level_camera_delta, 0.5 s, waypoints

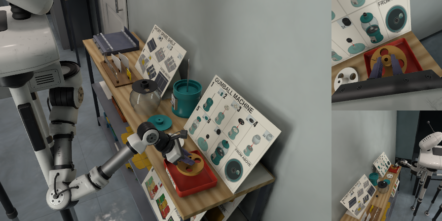R 96 817 773, 69 71 14, 19 1 -98, 24. Camera 909, 0 60 80, 100 0 0

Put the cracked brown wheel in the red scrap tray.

R500504499500500500477
